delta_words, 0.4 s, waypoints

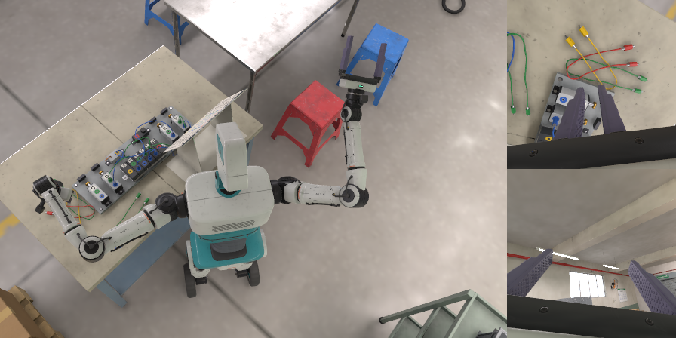R 525 1133 1066, 11 -62 77, 97 24 6, 128. L -625 1780 676, -2 98 17, -98 -5 17, 22. Base. Camera 1995, 9 90 43, 99 -10 0

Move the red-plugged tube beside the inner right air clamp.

R right 0 tipaway 0 L right 66 down 96 away 8 tipnear 15 cw 14 tipleft 2 B500500500
